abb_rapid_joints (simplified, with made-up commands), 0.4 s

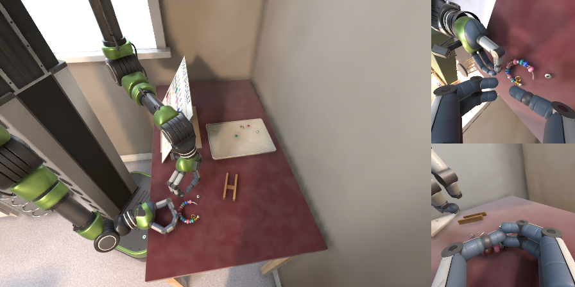R joints 10 -4 39 111 -81 -48, 438 -112 36, 95 32 -6, 30 -94 -18, 0, tips 0 -5 127, 12 5 128, -12 5 128. L joints -30 -4 94 -8 -73 -77, 430 -51 91, 5 -64 -77, 43 71 -56, 16, tips 0 18 130, 12 -16 130, -12 -16 130. Torso joints 755. Base. Camera 625 -303 732, -20 61 -77, 94 35 2
T_ROB_R: MoveAbsJ [9.5,-4.5,38.6,111.2,-81.1,-48.2], v10, fine, tool0;
T_ROB_R: g_MoveTo 0.0;
T_ROB_R: Set_thumb [0.0,-5.0,126.6];
T_ROB_R: Set_index [11.5,5.4,128.4];
T_ROB_R: Set_middle [-11.5,5.3,127.9];
T_ROB_L: MoveAbsJ [-30.2,-3.7,93.7,-7.7,-73.3,-76.7], v10, fine, tool0;
T_ROB_L: g_MoveTo 16.3;
T_ROB_L: Set_thumb [0.0,17.6,129.8];
T_ROB_L: Set_index [11.5,-15.7,130.4];
T_ROB_L: Set_middle [-11.5,-15.9,130.5];
Set_torso [755.0];
Set_base [0.0,0.0,0.0];

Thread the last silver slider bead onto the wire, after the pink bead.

T_ROB_R: MoveAbsJ [9.5,-4.4,38.6,111.2,-81.1,-48.2], v10, fine, tool0;
T_ROB_R: Set_thumb [0.0,-4.8,127.6];
T_ROB_R: Set_index [11.5,5.0,129.3];
T_ROB_R: Set_middle [-11.5,4.7,129.4];
T_ROB_L: MoveAbsJ [-29.3,-4.9,94.5,-6.1,-73.9,-69.8], v20, fine, tool0;
T_ROB_L: g_MoveTo 15.9;
T_ROB_L: Set_thumb [0.0,17.6,129.9];
T_ROB_L: Set_index [11.5,-16.1,130.3];
T_ROB_L: Set_middle [-11.5,-15.6,130.3];
Set_base [0.0,0.1,0.0];
